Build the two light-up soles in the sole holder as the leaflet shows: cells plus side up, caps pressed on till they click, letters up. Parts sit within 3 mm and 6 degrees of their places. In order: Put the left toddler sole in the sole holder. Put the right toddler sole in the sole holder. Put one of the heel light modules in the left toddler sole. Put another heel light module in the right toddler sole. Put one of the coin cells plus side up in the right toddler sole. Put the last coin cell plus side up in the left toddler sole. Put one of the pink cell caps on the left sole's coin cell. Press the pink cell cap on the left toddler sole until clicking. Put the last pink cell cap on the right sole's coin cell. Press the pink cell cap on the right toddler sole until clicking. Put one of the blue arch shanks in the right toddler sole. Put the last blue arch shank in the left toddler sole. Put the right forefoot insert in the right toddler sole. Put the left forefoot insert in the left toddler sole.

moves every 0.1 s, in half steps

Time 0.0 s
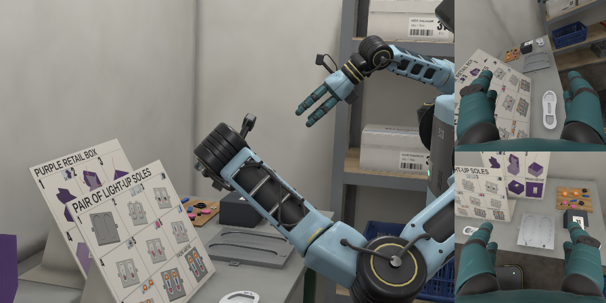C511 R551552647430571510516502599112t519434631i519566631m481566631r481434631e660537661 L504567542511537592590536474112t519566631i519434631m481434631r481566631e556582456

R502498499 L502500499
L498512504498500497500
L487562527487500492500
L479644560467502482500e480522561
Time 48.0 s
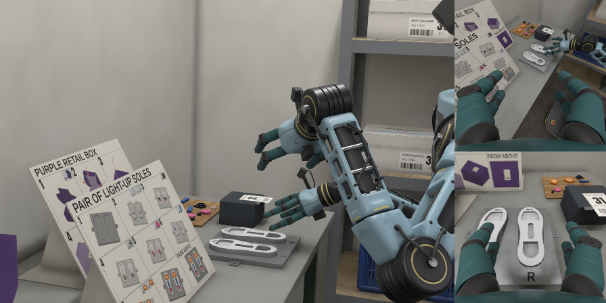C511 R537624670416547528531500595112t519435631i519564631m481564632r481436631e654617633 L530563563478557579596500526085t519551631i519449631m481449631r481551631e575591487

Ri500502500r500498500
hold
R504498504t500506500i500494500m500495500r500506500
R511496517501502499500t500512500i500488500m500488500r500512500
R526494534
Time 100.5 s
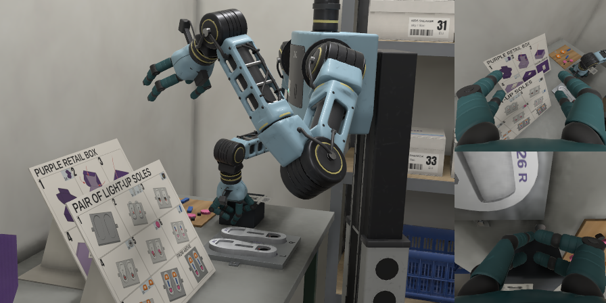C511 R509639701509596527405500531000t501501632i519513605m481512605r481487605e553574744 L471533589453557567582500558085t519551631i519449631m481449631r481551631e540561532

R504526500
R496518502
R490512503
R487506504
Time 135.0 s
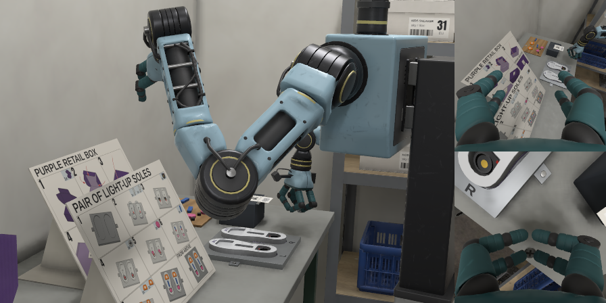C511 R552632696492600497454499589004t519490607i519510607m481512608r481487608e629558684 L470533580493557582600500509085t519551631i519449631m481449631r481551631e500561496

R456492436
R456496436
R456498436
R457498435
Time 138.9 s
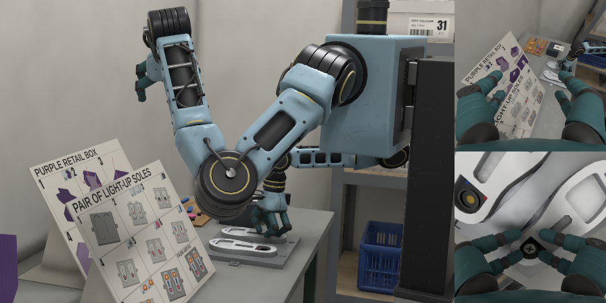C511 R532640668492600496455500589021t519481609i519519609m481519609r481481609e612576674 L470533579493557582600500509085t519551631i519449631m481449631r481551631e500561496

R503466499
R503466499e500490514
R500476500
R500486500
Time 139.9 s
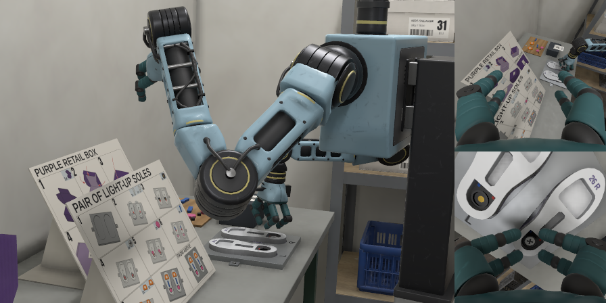C511 R532634668493600496455500589021t519481609i519519609m481519609r481481609e612575676 L470533579493557582600500509085t519551631i519449631m481449631r481551631e500561496

B503494507
B507485518
B513473532
B518462545
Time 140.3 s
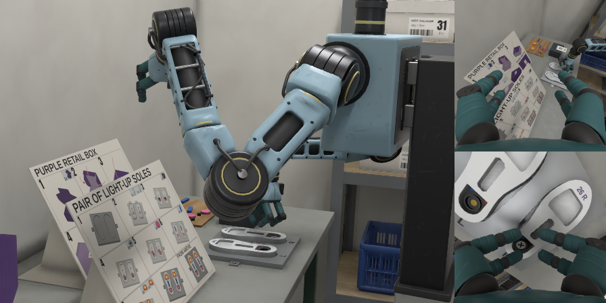C511 R526634672493600496449499586021t519481609i519519609m481519609r481481609e607575683 L470533579488557581599500515085t519551631i519449631m481449631r481551631e504561498

B524453556
B527447565
B530442571
B531440574
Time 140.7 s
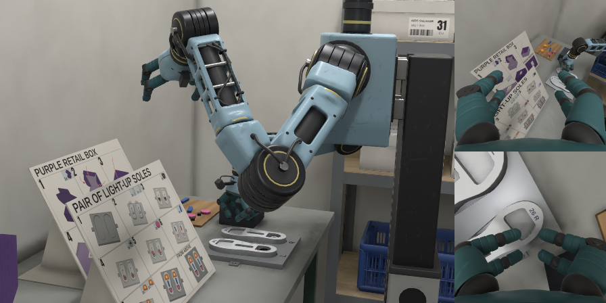C511 R509634685494600495434500575021t519481609i519519609m481519609r481481609e588575709 L471532584473557577594500533085t519551631i519449631m481449631r481551631e519561509

B532440574
B530442571
B528446565
B524453556
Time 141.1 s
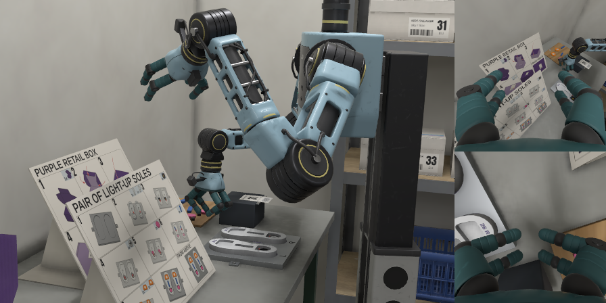C511 R487635695495600493421500561021t519481609i519519609m481519609r481481609e560575734 L470532589458557570586500551085t519551631i519449631m481449631r481551631e533561524

B519462546
B513472534
B508483520
hold
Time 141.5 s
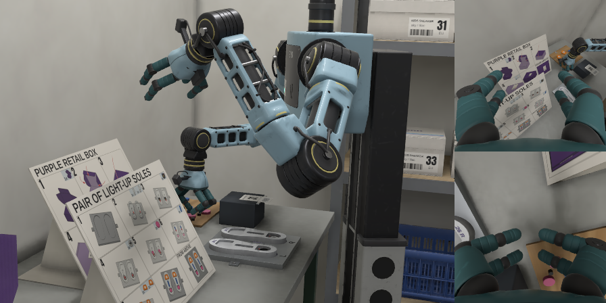C511 R478635698496600493416500554021t519481609i519519609m481519609r481481609e543575744 L470532590452557567581500558085t519551631i519449631m481449631r481551631e539561533

hold
hold
hold
hold
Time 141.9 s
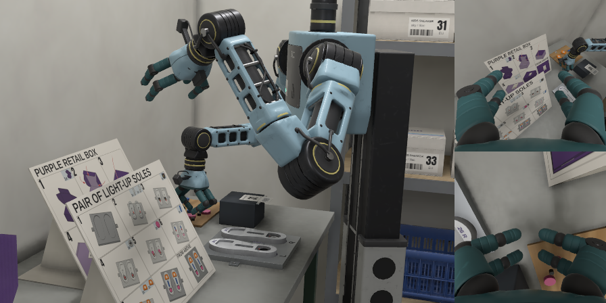C511 R478634697495600493416500554021t519481609i519519609m481519609r481481609e543575744 L470533589452557567581500558085t519551631i519449631m481449631r481551631e539561533

hold
hold
hold
hold
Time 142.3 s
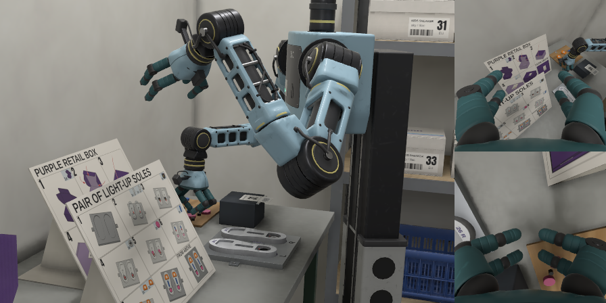C511 R478634697495600493416500554021t519481609i519519609m481519609r481481609e543575744 L470533589452557567581500558085t519551631i519449631m481449631r481551631e539561533

R492500511t500501500i500499500m500499500r500501500
R477500526
R457502549
R439502567
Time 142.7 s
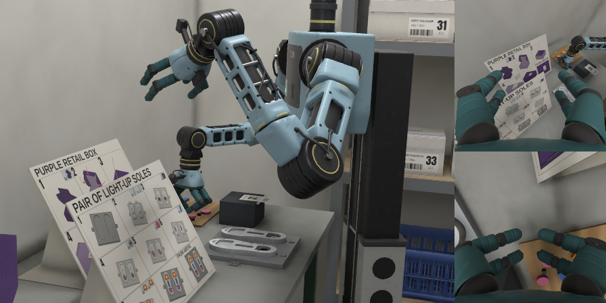C511 R474635702496600493416500554020t519482609i519518609m481518609r481482609e542574745 L470533589452557567581500558085t519551631i519449631m481449631r481551631e539561533

R425502580
R418502588
R415502591
R416504593
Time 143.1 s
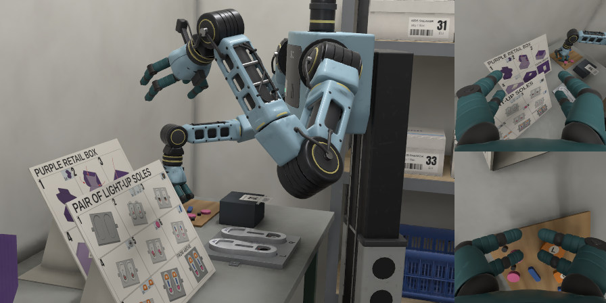C511 R460636716496600493416501554019t519482609i519518609m481518609r481482609e535572746 L470533590452557567581500558085t519551631i519449631m481449631r481551631e539561533

R415504591
R417506590
R425512580
R439518567
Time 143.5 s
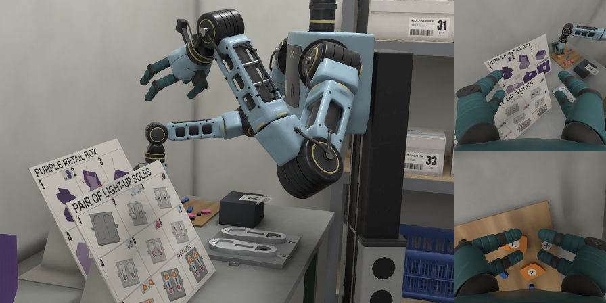C511 R446637731496600492416501554019t519482609i519518609m481518609r481482609e524570744 L470533590452557567581500558085t519551631i519449631m481449631r481551631e539561533

R458526547
R475530527
R491522513
hold
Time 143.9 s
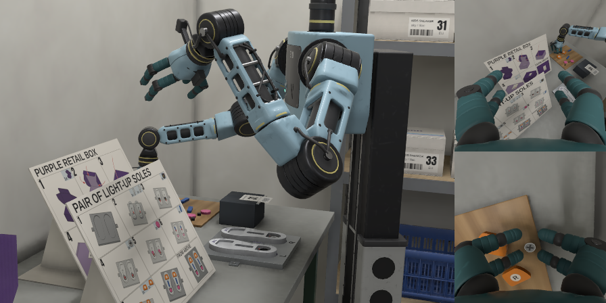C511 R441642736496600493416501554019t519482609i519518609m481518609r481482609e518569740 L470533590452557567581500558085t519551631i519449631m481449631r481551631e539561533

R501504502501500502500
hold
R502500499
hold
R502502499
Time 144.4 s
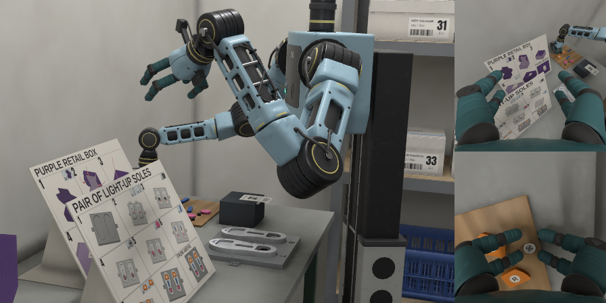C511 R441642736495600493416500554019t519482609i519518609m481518609r481482609e518569740 L470533590452557567581500558085t519551631i519449631m481449631r481551631e539561533

R504512498
R504518498
R504522498
R502516499t500505500i500495500m500495500r500505500
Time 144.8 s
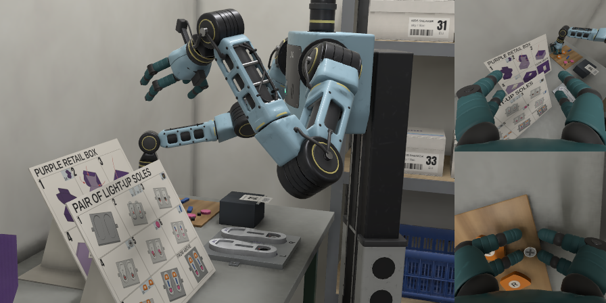C511 R441645735495600493416500554019t519482609i519518609m481518609r481482609e518570739 L470533590452557567581500558085t519551631i519449631m481449631r481551631e539561533

R502510499
R502506499t500505500m500495500r500505500
Rt500505500i500495501m500496501r500504501
Rt500501499i500499500m500499500r500501500
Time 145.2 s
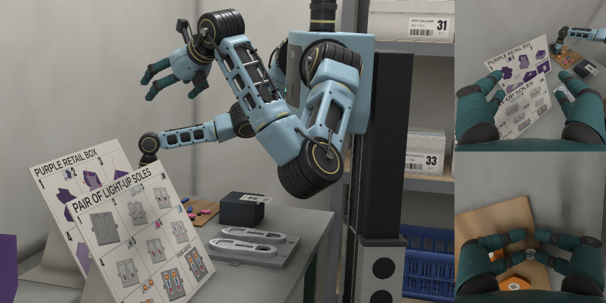C511 R441646735495600493416500554007t519489609i519512609m481513609r481487609e517570739 L470533589452557567581500558085t519551631i519449631m481449631r481551631e539561533

Rt500501498i500498498m500497498r500503498
Rt500502498i500496497m500495498r500505498
hold
Ri500497499
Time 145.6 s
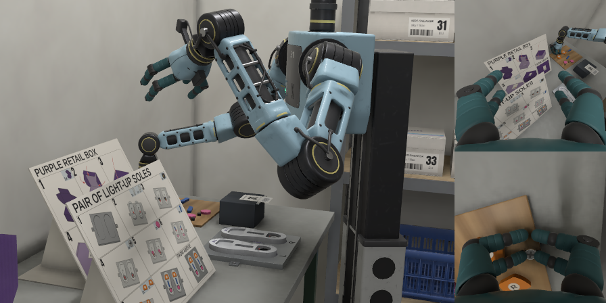C511 R441646735495600493416500554002t519490607i519509607m481513608r481487608e517570739 L470533589452557567581500558085t519551631i519449631m481449631r481551631e539561533

hold
R503504501
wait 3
R503500501
R503492501
R503484501
R503476501
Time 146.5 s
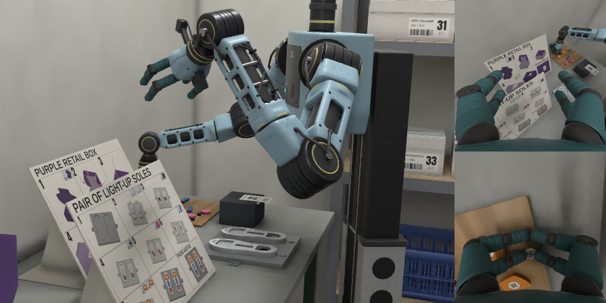C511 R441645735495600493416500554001t519491607i519508606m481513609r481488609e518570739 L470533590452557567581500558085t519551631i519449631m481449631r481551631e539561533

R504476498
hold
R502492499
hold
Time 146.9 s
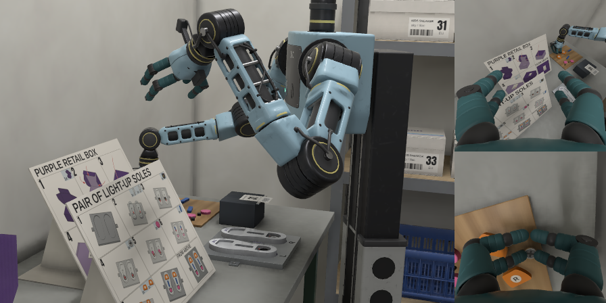C511 R441642735495600493416500554001t519491607i519508606m481513609r481488609e519569740 L470532590452557567581500558085t519551631i519449631m481449631r481551631e539561533

hold
hold
R509488491
R520476482
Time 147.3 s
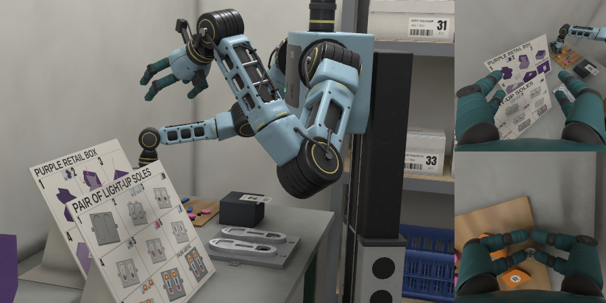C511 R441642735495600493416500554001t519491607i519508606m481513609r481488609e519569740 L470533590452557567581500558085t519551631i519449631m481449631r481551631e539561533

R533474467
R542480453
R549488444
R551492440
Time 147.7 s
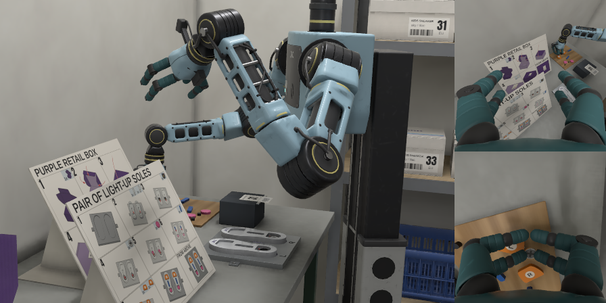C511 R447638728495600493416499554001t519491607i519508606m481513609r481488609e525571743 L470533590452557567581500558085t519551631i519449631m481449631r481551631e539561533

R551494440
R551496440
R552498442
R552498442
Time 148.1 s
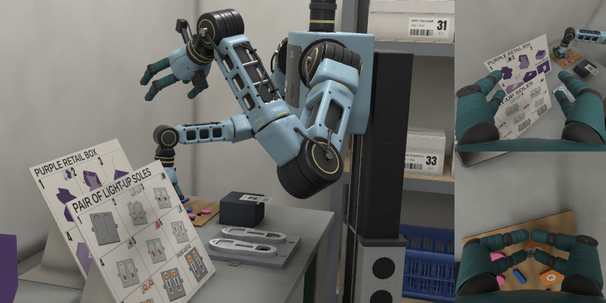C511 R456637718495600493416499554001t519491607i519508606m481513609r481488609e531572744 L470533590452557567581500558085t519551631i519449631m481449631r481551631e539561533

R552498442
R551498440
R553498439e524506500
R553498439
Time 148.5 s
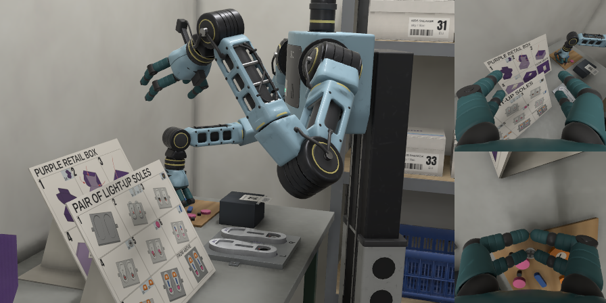C511 R464637709495600493416499554001t519491607i519508606m481513609r481488609e536574744 L470533590452557567581500558085t519551631i519449631m481449631r481551631e539561533

R552498442
R551498440
R551498440
R551498440
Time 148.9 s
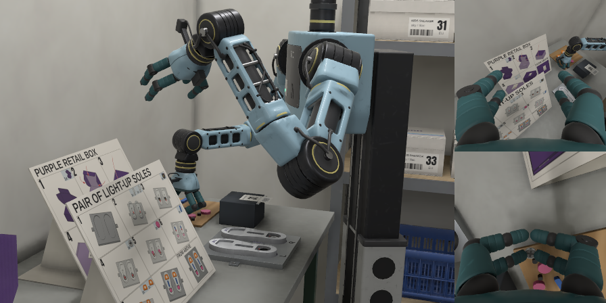C511 R472637699495600493416499554001t519491607i519508606m481513609r481488609e540575743 L470533589452557567581500558085t519551631i519449631m481449631r481551631e539561533

R552498442500502500500
R552498442
R551498440
R551498440
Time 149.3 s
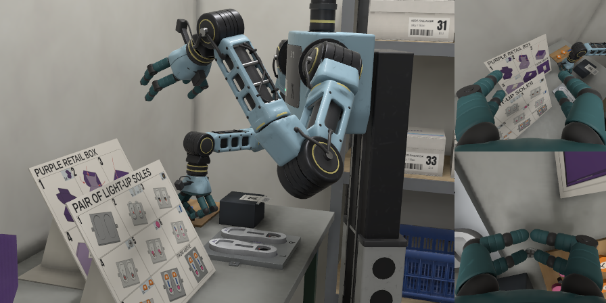C511 R481636689495600493416499555001t519491607i519508606m481513609r481488609e544578740 L470533589452557567581500558085t519551631i519449631m481449631r481551631e539561533

R551498440
R552498442
R552496442
R552498442
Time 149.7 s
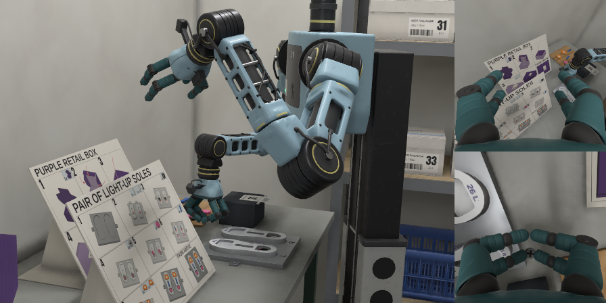C511 R489636679495600493416499555001t519491607i519508606m481513609r481488609e547580736 L470533589452557567581500558085t519551631i519449631m481449631r481551631e539561533

R554498441
R551498440
R551496440
R552498442
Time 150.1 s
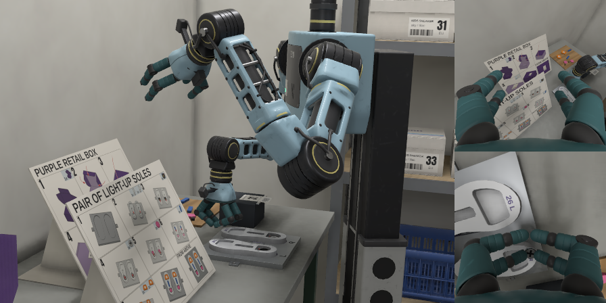C511 R498636669495600493416499555001t519491607i519508606m481513609r481488609e550583731 L470533589452557567581500558085t519551631i519449631m481449631r481551631e539561533

R552498442
R552498442
R552496442
R552496442e511510466
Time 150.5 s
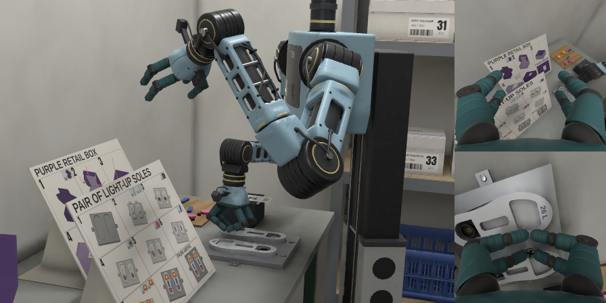C511 R506636659495600493416499555001t519491607i519508606m481513609r481488609e553585725 L470533589452557567581500558085t519551631i519449631m481449631r481551631e539561533

R552498442
R550498443
R552500442
R550500443
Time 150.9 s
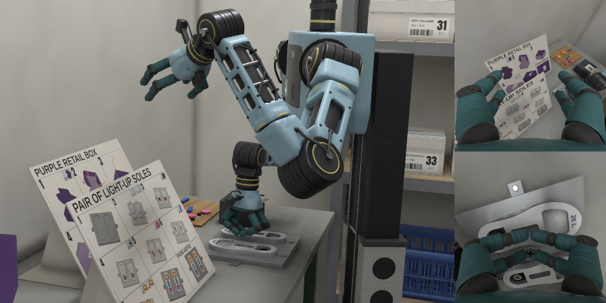C511 R515635649495600494417499555001t519491607i519508606m481513609r481488609e555587719 L470533589452557567581500558085t519551631i519449631m481449631r481551631e539561533

R549506444
R547510449
R538520460
R527526472
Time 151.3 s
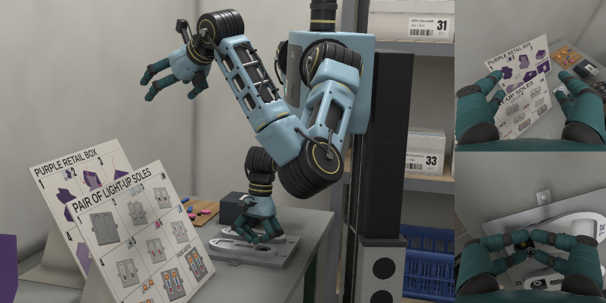C511 R522637640495600494417499555001t519491607i519508606m481513609r481488609e557588713 L470533589452557567581500558085t519551631i519449631m481449631r481551631e539561533

R516522486
hold
hold
R502500504
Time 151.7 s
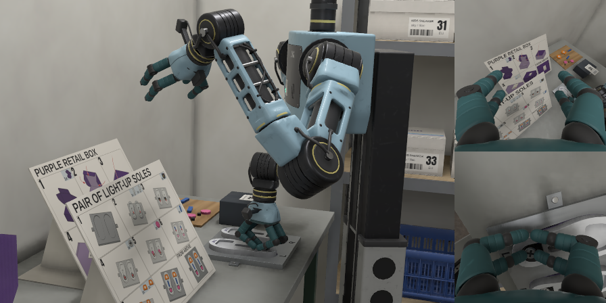C511 R524640638495600493416500555001t519491607i519508606m481513609r481488609e558588711 L470533589452557567581500558085t519551631i519449631m481449631r481551631e539561533

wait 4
R502500504
hold
R502500504
hold
hold
R503500505
R503500507
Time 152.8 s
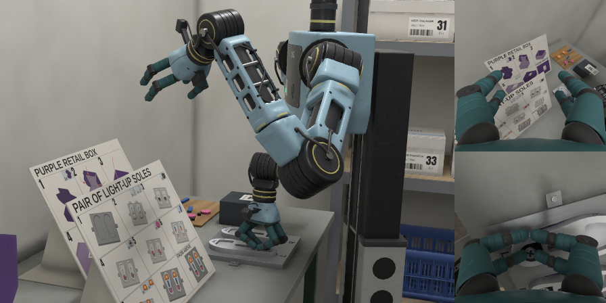C511 R524640638495600493416500555001t519491607i519508606m481513609r481488609e558588712 L470533589452557567581500558085t519551631i519449631m481449631r481551631e539561533

R504500509
R504500509
R503502507
hold
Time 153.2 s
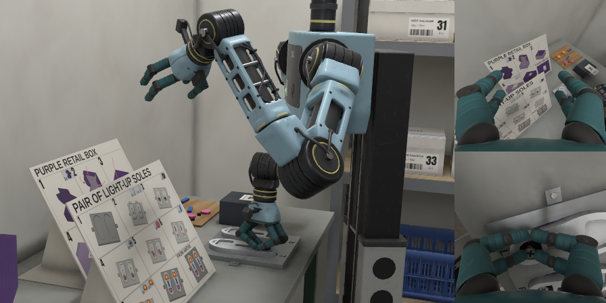C511 R525640640495600493416500555001t519491607i519508606m481513609r481488609e559587713 L470533589452557567581500558085t519551631i519449631m481449631r481551631e539561533

hold
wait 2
Rt500498501i500503501m500498498r500502498
Rt500493502i500508502m500503499r500497499
R503500501t500491502i500511503m500506500r500494500
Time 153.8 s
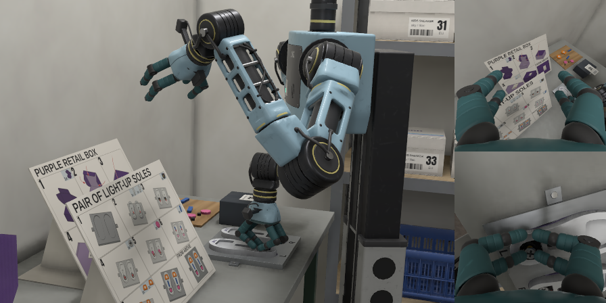C511 R525640640495600493416500555008t519487608i519512608m481514609r481487608e559587713 L470533589452557567581500558085t519551631i519449631m481449631r481551631e539561533

Rt500492501i500509502m500507500r500493500
Rm500505500
Rm500502500
Rr500499500
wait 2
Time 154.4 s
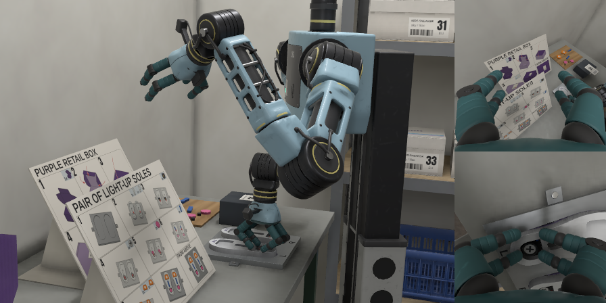C511 R525640639495600493416500555022t518481609i519519609m481519609r481481609e559587713 L470533589452557567581500558085t519551631i519449631m481449631r481551631e539561533

R500482504
R496462511498500501500t500496500i500504500m500504500r500496500
R484444532495502503500e495496531
R467438557492504506500
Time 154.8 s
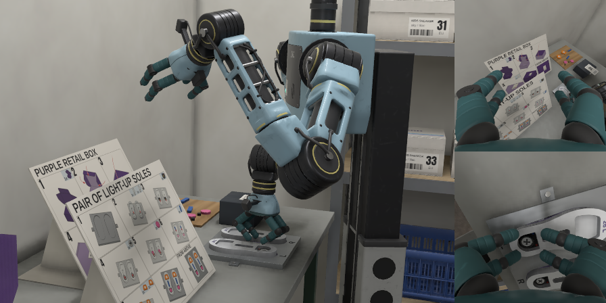C511 R523634642494599491417500555028t518478609i519522609m481522609r481478609e559587714 L470533589452557567581500558085t519551631i519449631m481449631r481551631e539561533

R450450586488508508500
R436470603487510510500
R429488616487510510500
R426496619485510511500
